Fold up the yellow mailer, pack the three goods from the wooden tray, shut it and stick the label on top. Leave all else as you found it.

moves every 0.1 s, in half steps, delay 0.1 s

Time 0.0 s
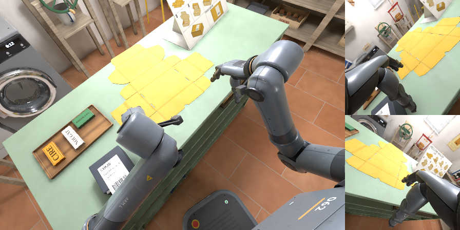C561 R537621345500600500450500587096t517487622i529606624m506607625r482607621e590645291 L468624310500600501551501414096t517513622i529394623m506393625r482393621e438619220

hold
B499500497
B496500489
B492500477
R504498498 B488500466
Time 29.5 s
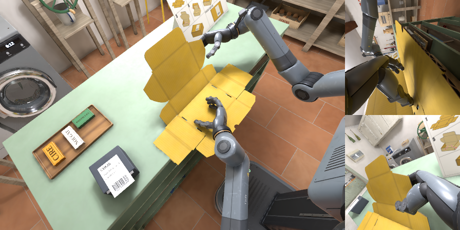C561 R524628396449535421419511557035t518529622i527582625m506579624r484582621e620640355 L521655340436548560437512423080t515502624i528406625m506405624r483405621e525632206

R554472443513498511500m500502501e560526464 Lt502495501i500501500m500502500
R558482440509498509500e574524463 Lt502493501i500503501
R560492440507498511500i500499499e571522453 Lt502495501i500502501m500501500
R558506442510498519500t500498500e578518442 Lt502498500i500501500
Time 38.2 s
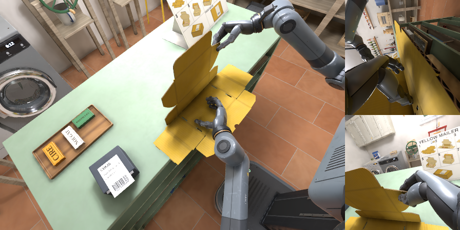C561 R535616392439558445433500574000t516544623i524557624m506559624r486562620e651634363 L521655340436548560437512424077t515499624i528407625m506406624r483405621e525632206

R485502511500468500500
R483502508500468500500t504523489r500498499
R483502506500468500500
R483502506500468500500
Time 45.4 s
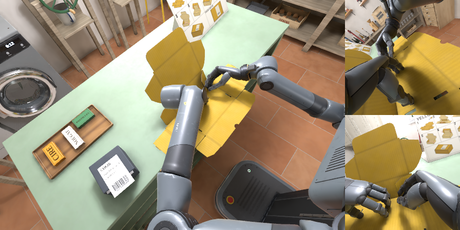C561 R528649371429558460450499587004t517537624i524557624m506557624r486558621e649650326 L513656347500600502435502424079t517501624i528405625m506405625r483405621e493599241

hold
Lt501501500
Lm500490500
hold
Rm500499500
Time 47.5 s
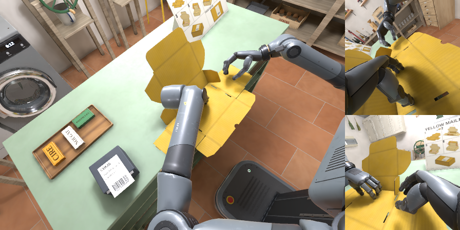C561 R552644382444564448425486564028t517525624i526569624m506569624r485569621e672637345 L514656347500600502435502424081t517502623i528405625m506404625r483405621e493599241

R519496488527480507500
R520496486527480507500
R520496484527478509500
R520498480527480511500 Lt500500501m500495500
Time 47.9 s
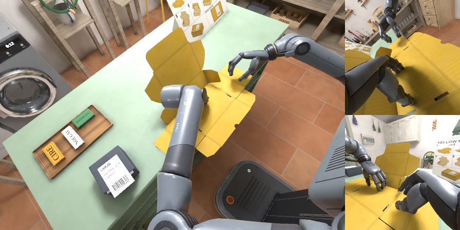C561 R557642378448572455417470547028t517525624i526569624m506569624r485569621e677634344 L514656347500600502435502424081t517502623i528405625m506404625r483405621e493599241

R521500476527480513500
R521502472525482515500
R520504464524482519500
R518506458522484522500
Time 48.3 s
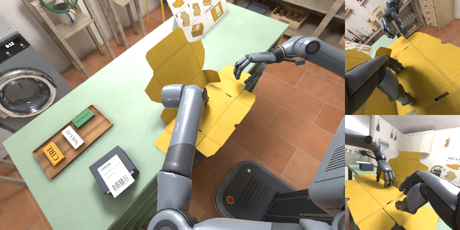C561 R563642373447576463415454526028t517525624i526569624m506569624r485569621e683632340 L514656347500600502435501424081t517502624i528405625m506405624r483405621e493599241

R519506452522486524500 Lt500500499m500495501
R519508450519486526500
R519510448519486526500
R520510446519486526500
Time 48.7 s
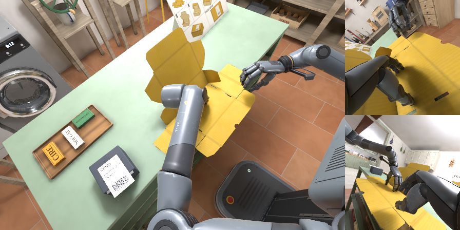C561 R567643362437572470423436507028t517525624i526569624m506569624r485569621e687632326 L514656347500600502435501424081t517502624i528405625m506404624r483405621e493599241

R517506455516488522500
R506504479
Lm500496502
R498504504498498500500
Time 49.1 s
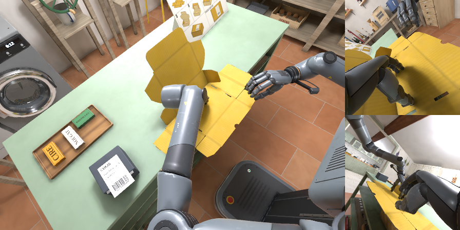C561 R570644353429565473433426494028t517525624i526569624m506569624r485569621e688632315 L514656347500600502435501424081t517502623i528405625m506404624r483405621e493599241

Lm500497502
R498502504500500500500 Lt500499500
hold
R503504490504498504500 Lm500497501
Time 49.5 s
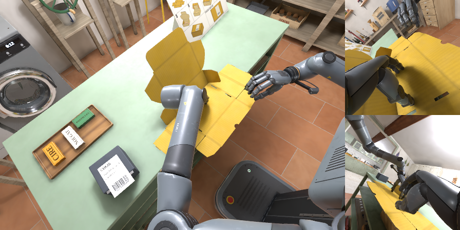C561 R570644353429565472434425493028t517525624i526569624m506569624r485569621e688632315 L514656347500600502435502424081t517502623i528405625m506404625r483405621e493599241

R514508465511492515500
R513526453514490521500
R498558460512492517500
R478570476507494509500 Lt500498501
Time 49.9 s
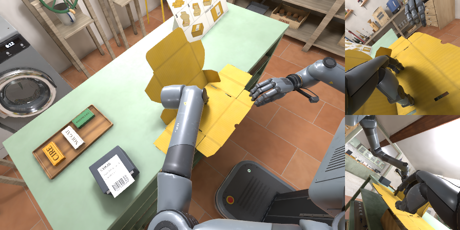C561 R573648345424559474443419484028t517525624i526569624m506569624r485569621e687632308 L514656347500600502435502424081t517502623i528405625m506404625r483405621e493599241

R458554494
R451520507
R459480512
R468454515 Lt500498500
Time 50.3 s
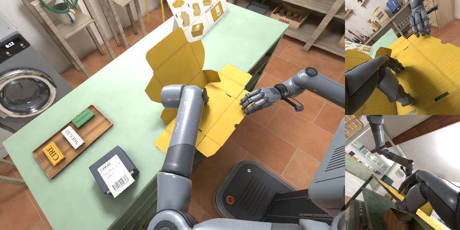C561 R564656344423558473445418481029t517524624i526569624m506569624r485569621e681636308 L514656347500600502435502424081t517502624i528405625m506405625r483405621e493599241

R472438519
R465436529t498504499
R454446538t497506499 Lm500498501
R445462545t497507499 Lm500498500
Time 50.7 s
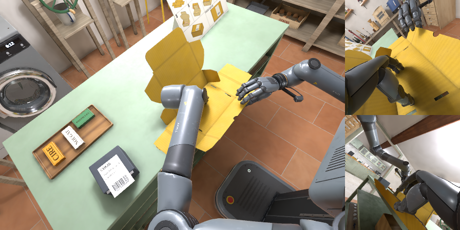C561 R558644348423558473445419481032t519520624i526569624m506569624r485569621e679638316 L513656347500600502435502424081t517502624i528405625m506404625r483405621e493599241

R441480550 Lt499498500
R440500552t497507499
R447516545 Lm500499501
R458526536t496506499
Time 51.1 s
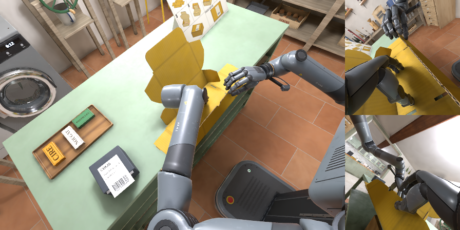C561 R547640358423558473445418482028t518525624i526569624m506569624r485569621e670643329 L513656347500600502435501424081t517502623i528405625m506404624r483405621e493599241

R474532523
R484526515t497500500
R491518509t496496500 Lm500500502
Rt495492501
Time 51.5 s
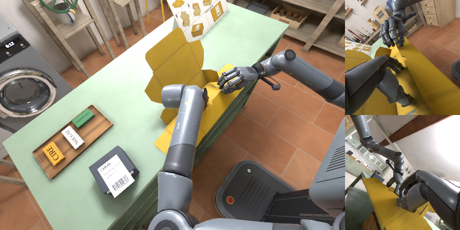C561 R543645362423557473446418482019t519534622i526569624m506569624r485569621e664645332 L514656347500600502435501424081t516502623i528405625m506404624r483405621e493599241

Rt494490502
Rt494488503 Lt500497501
Rt493486503 Lm500500501
Rt493484503
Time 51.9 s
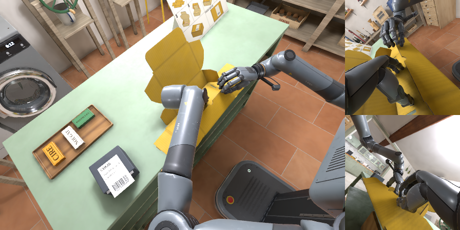C561 R543645362423557473446418481019t519533622i526569624m506569624r485569621e664645332 L514656347500600502435502424081t516502623i528405625m506404625r483405621e493599241

Rt493483502 Lm500501501
Rt493482502
Rt493480502
Rt493479502
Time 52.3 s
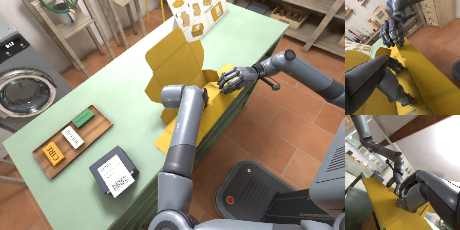C561 R543644361423557473446418481021t518532622i526569624m506569624r485569621e664645332 L514656347500600502435502424081t516502624i528405625m506404625r483405621e493599241

Rt492478502
Rt492477502
R493514507t492476502 Lm500502501
Rt492475502 Lt501497500
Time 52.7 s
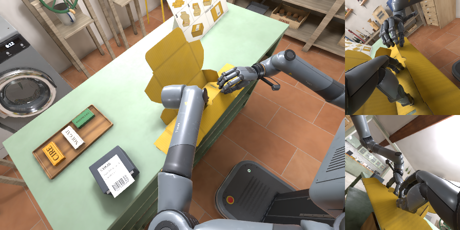C561 R543644361422557473446418481022t517530622i526569624m506569624r485569621e664645332 L514656347500600502435502424081t516502624i528405625m506404625r483405621e493599241

Rt492474502
Rt493474501
Rt493473501 Lm500503501
Rt493473500
Rt493472500
Rt493471500
Rt493471500 Lm500504501
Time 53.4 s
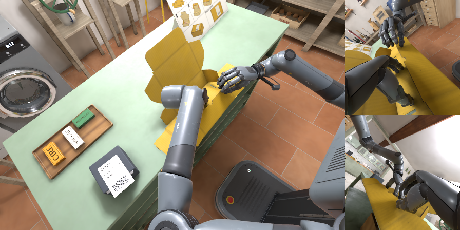C561 R542644361422557473446418481025t517528623i526569624m506569624r485569621e664645332 L513656347500600502435502424081t517502623i528405625m506404625r483405621e493599241

Rt493470500
hold
R506508501t493469500
R526484482
R545474470500502498500t495467497i501506500m500506500r499506500 Lm500504501
R562482464500502500500t497481496 Lm500504501
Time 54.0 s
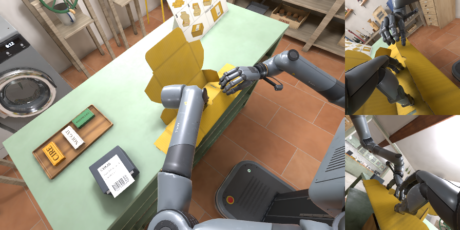C561 R545642359423558474445418481043t514510625i526569624m506569624r485569621e667644330 L514656347500600502435502424081t517502623i528405625m506404624r483405621e493599241

R573494473500506500500t500492498
R581500494500512500500t504515502 Lt500495501
R567502509500512500500t505522503
R533502507t505522501 Lm500504502
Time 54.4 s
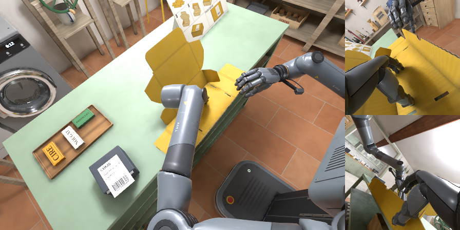C561 R561639354421558479444419484064t512495622i526575624m506575624r485575621e680638317 L514656347500600502435502424082t517503623i528405625m506405624r483405621e493599241

Rt503514500 Lt500495501
R498502502498500500500 Lt500494501
R498502502
R498504518500504500500
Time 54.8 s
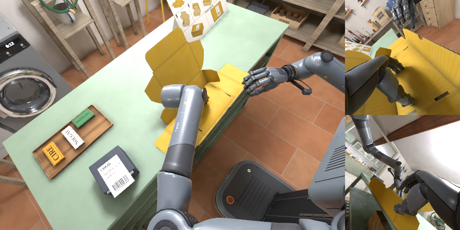C561 R565639355421558480444419486041t517517624i526575624m506575624r485575621e682636313 L514656347500600502435502424081t517502624i528405625m506405625r483405621e493599241

R499510552500512502500
R491512569498508502500
R474506558498490500500
R462500538500474498500
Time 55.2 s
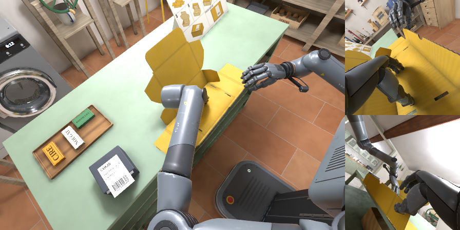C561 R565641364419557484444418489040t517518624i526575624m506575624r485575621e679638316 L514656347500600502435502424081t517502624i528405625m506404625r483405621e493599241

R459496526500466498500 Lt500494501
R458494516500464500500
R457494508500464500500 Lm500504501
R456496498500464500500
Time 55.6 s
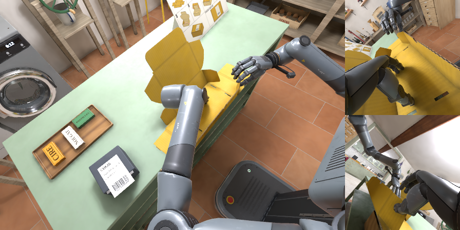C561 R557639369425557465448418476042t517517624i526575624m506575624r485575621e669642336 L514656347500600502435502424081t517502624i528405625m506405625r483405621e493599241

R457498488500464500500t499503499 Lt500493500
R458500476500468500500
R460502458500476500500t499504499e463498528 Lm500504501
R467502446500484500500
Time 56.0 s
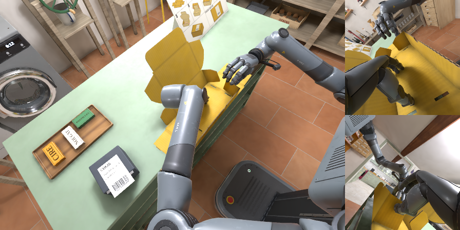C561 R549639365437557447457418463042t517517623i526575624m506575624r485575621e656642349 L514656347500600502435502424081t517502623i528405625m506405625r483405621e493599241

R483506446
R494506457t501502500
R500504480
Rt501501501 Lt500494501m500505501
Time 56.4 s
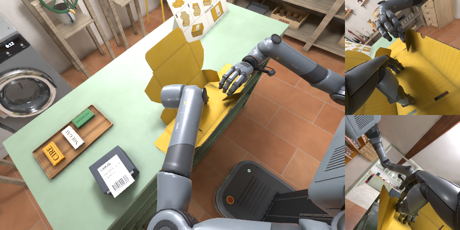C561 R545639354441557443459418460039t516520623i526575624m506575624r485575621e654643348 L514656347500600502435502424080t517501623i528405625m506404625r483405621e493599241

hold
Rt501500501
Rt501499500
hold
Rt501498500
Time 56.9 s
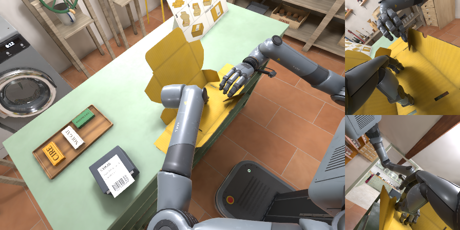C561 R545639354441557443459418460038t517521624i526575624m506575624r485575621e655643348 L514656347500600502435502424080t517502623i528405625m506405624r483405621e493599241

hold
Rt501498500
Rt501498500
Rt501498500 Lt500493502
hold
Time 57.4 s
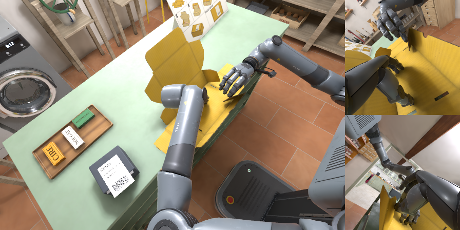C561 R545639354441557443459418460040t517519624i526575624m506575624r485575621e655643348 L514656347500600502435502424080t517502623i528405625m506405624r483405621e493599241

hold
hold
Lt500494500
R500500522t500499500
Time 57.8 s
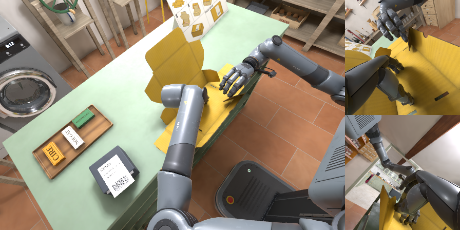C561 R545639354441557443459418460040t517518624i526575624m506575624r485575621e655643348 L514656347500600502435501424080t517501624i528405625m506405624r483405621e493599242

R508494565
R523492587500504498500t500504500i500496500m500496500r500496500
R547500575500514498500t500506499i500497500m500499500 Lt500495500
R561510552500524500500t501516497i499493499m500496499 Lm500505501
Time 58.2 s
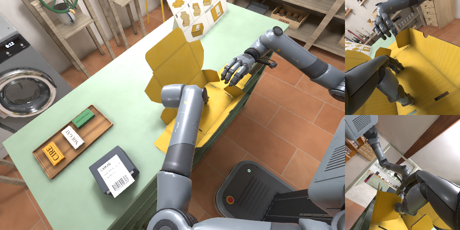C561 R549638367440557444458418461037t517519624i526573624m506573624r485574621e654641352 L514656347500600502435501424080t517502624i528405625m506405624r483405621e493599242

R561516532500532500500t499502500i500498500m500498500
R556518522500536500500t500505500i500496500m500497500
R552520519500536500500t499494502i500502501m500500501
R552520519498538500500
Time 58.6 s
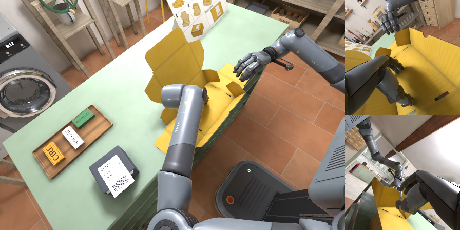C561 R563641374428557461450418473026t517527623i526569624m506570624r485572621e667641342 L514656347500600502435502424081t517502623i528405625m506405624r483405621e493599241

R552520519498538500500i500502500 Lt500494501
R552522519500538500500t500498500
R552522519500538500500e534486421
R552520519500536500500
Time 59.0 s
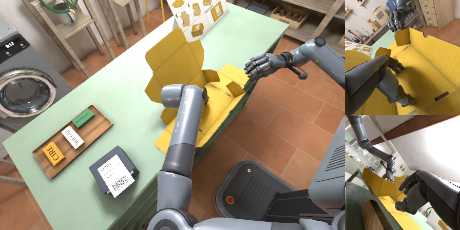C561 R575646379420557484444418489032t517523624i526571624m506571625r485572621e677640324 L514656347500600502435502424081t517502623i528405625m506405624r483405621e493599241

R554520520500536500500
R543516516500530500500
R519510508500516500500
R502504504
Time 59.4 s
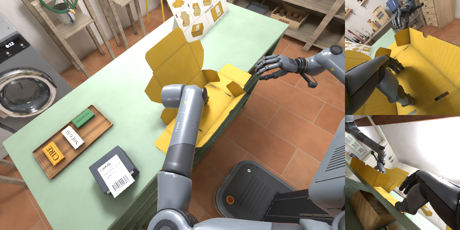C561 R586649383418557503443418503032t517522624i526571624m506571625r485572621e681636308 L514656347500600502435502424080t517502623i528405625m506405624r483405621e493599242

Lt500494501
Lm500505502
R498502502
R496506504
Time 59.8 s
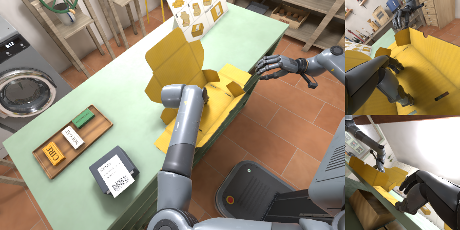C561 R586649383418557504443418503032t517522624i526571624m506571625r485572621e681636307 L514656347500600502435502424080t517502624i528405625m506405624r483405621e493599241

R484530515500504498500
R471556529500508498500 Lt500494501
R452546533500508498500 Lm500505501
R439516528500502498500
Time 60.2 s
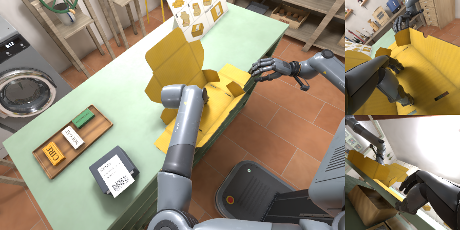C561 R582657387418557507443418505032t517522624i526571624m506571625r485571621e678639309 L514656347500600502435502424080t517501624i528405625m506405625r483405621e493599241

R452478517500492500500
R471446509500482500500
R480436504498474498500e511492567
R480440502498468498500e504490579
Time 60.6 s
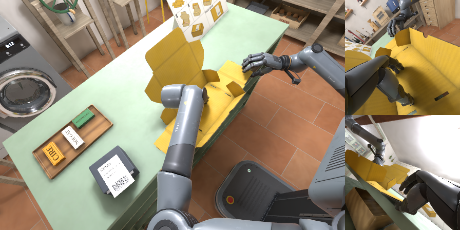C561 R573650390418557499443418500033t517522624i526571624m506571625r485571621e674641319 L514656347500600502435502424080t517501624i528405625m506405625r483405621e493599241

R476446500500464500500e490492579 Lt500494500
R472450499500464500500t500501500
R466454497500464500500
R464456494500464500500t500502500 Lm500504501
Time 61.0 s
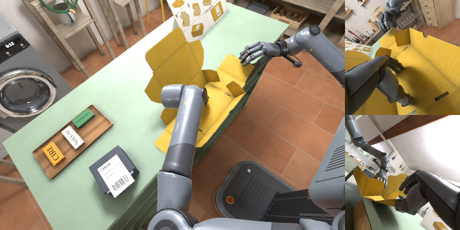C561 R568638389422558478444418484034t517521624i526571624m506571625r485571621e673639336 L514656347500600502435502424080t517501623i528405625m506405625r483405621e493599241

R463460492498464500500t500503499
R459464488498464500500
R457466486500464500500
R455468483500464500500t500502500
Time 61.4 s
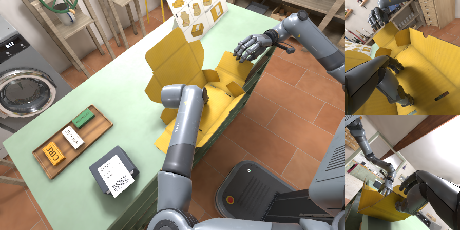C561 R560629385431558457451418470032t517522623i526571624m506571625r485571621e664637352 L514656347500600502435502424080t517501623i528405625m506405625r483405621e493599241

R452470477500466500500t500502500
R447472471500466500500 Lt500495501m500504500
R444478460500474500500e446488533
R441484448498486500500
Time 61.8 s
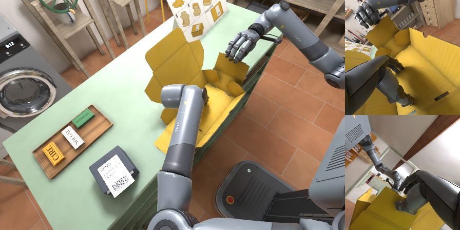C561 R550622378444557440461418458032t517523623i526571624m506571625r485571621e650634364 L514656347500600502435502424080t517501623i528405625m506405624r483405621e493599241

R445496444498494500500 Lm500504501
R451510445500498500500
R457524451
R460536458 Lm500504502
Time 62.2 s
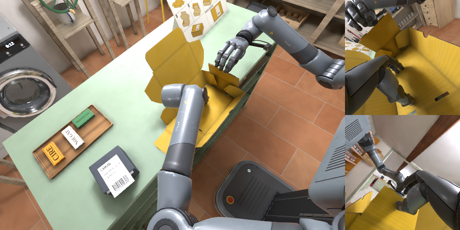C561 R539622366447557437463418456030t517524623i526571624m506571625r485571621e643635364 L514656347500600501435501424080t517501624i528405625m506405624r483405621e493599242

R467544465t500499501
R475546473t500497501
R485530486t500496501
R496510500
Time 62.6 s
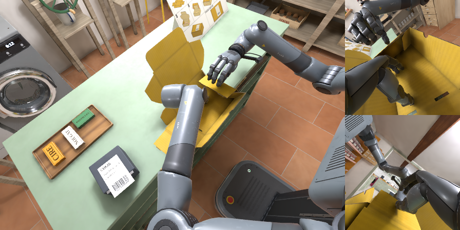C561 R533630359447557437463418457029t517526623i526571624m506571625r485571621e640638360 L514656347500600502435502424080t517501624i528405625m506405624r483405621e493599242

R516476524507500493500t500495501
R535446548513500487500
R550450567515500487500t500494501e529460547
R559472576515500487500t500496500e532460541 L499520494i500502500r500502500
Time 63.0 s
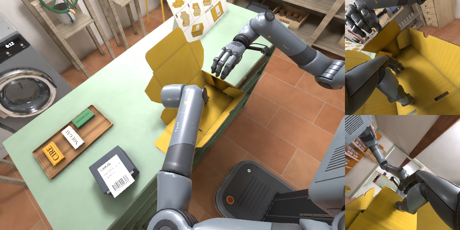C561 R538623366451564441458423451033t517522624i526571624m506571625r485571621e642635364 L514656347500600502435502424080t517501624i528405625m506405625r483405621e493599242

R557488576518500484500e530460537 L503484486t500495500i500505500m500506500r500505500
R550496565524500480500t500500499i500502500m500502500r500502500 L506440477m500505500
R529486535528498477500t500496499i501507500m500507499r499507500 L497408466t500497500i500505500m500504500r500505500e487452469
R506472505529498475500t500490500i501512501m500512500r499512500 L487406450498498500500t500497500i500505500m500505500r500505500e489446453
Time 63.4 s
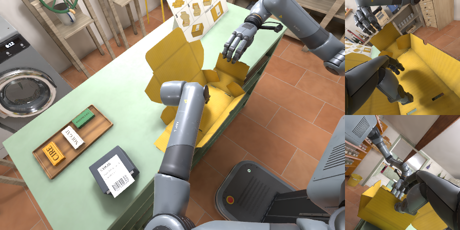C561 R550621381460579453449438440036t517519624i526572624m506572625r485573621e649626373 L514647344500600500435500424070t517496624i528410625m506410625r484410621e492596239

R489470485529500475500t500485500i501516500m500516500r499513500 L471428445497486494500t500496500i500505500r500505500e495458445
R479478474531500475500i501512500m500512500r499512500 L457452449495476487500i500505500m500505500r500505500e502470444
R464496460528500477500m500507500 L452476459495470485500t500497500i500505500m500505500r500505500e505478448
R449514447528502477500 L455490467496468483500t500497500i500505500m500505500r500505500
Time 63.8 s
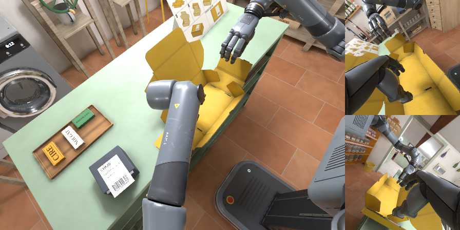C561 R548616378477593472439464429067t517505624i527589625m506588625r484588621e647617381 L507633333506600499445502416061t517492624i527416625m506415625r484416621e491587227

R442524438528504477500 L458496474494468483500t500496500i500505500m500505500r500505500
R440530436528504477500 L458498474494468483500t500496500i500505500m500505500r500505500
R445550442524502480500 L456500474494466483500t500496500i500505500m500506500r500505500
R452574453520502486500 L456500474495466485500t500496500i500505500m500506500r500505500
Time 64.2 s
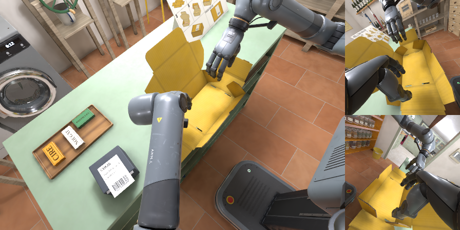C561 R536622365495600493433491426069t517504624i527590625m506590625r484590621e635611385 L498632326519598497468504405050t517488624i526422625m506422625r485422621e492584218

R465592470511502493500 L460500474495468485500t500496500i500505500m500506500r500505500
R479602488504500498500 L460500476496468483500t500496500i500505500m500506500r500505500
R488604497 L460502480496468483500t500496500i500505500m500506500r500505500
R490598497 L459504484498468484500t500495500i500505500m500506500r500505500
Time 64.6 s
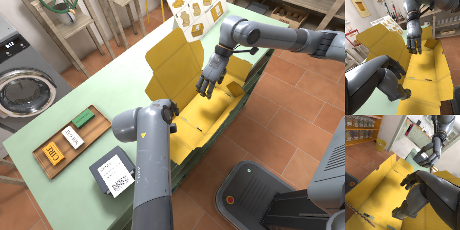C561 R529642360501600500433501426070t517504624i527590625m506590625r484590621e628615383 L489632321532595500493503400039t517484624i526428625m506429625r485428621e494582212

R494576497 L459508488500470482500t500495500i500505500m500506500r500505500
R498550498 L459510492502470480500t500495500i500505500m500506500r500505500
R500532500 L462510498504470480500t500494500i500505500m500506500r500505500e503500494
R504534502m500502501 L462514500506470480500t500494500i499505500m500506500r500505500
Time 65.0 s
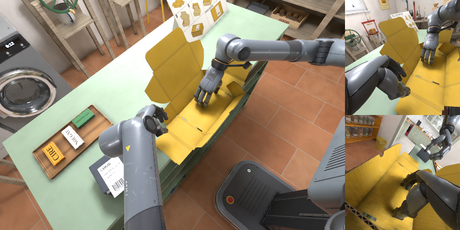C561 R527655360499600500433499426069t517504624i527589625m506588624r484590621e629620379 L481634319544589510517502401026t517478624i525434625m506437625r486434621e495582208

R504536502 L459518506506470479500t500494500i499505500m500505500r500505500
Rm500503501 L461520512506470479500t500494500i499506500r500505500
Ri500501500 L460520514506472479500t500494500r500505500
Rm500504501 L460520514508472479500t500494500i500503500
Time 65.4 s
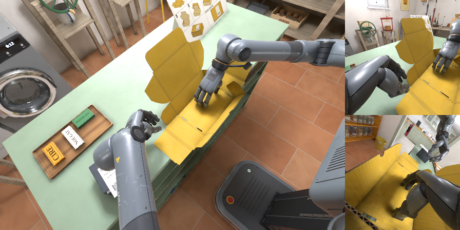C561 R527655360498600500433499426069t517503623i527589625m506588624r484590621e629620379 L474636321554580525539502408013t517471624i525441625m506442625r486440621e496584208

L464522517508470481500t500494500
Rm500505502 L466524519508470481500t500492498i500505499m500502499
L472526523512470481500t500497500i500501500m500500499
Rm500506502 L477530530512470483500
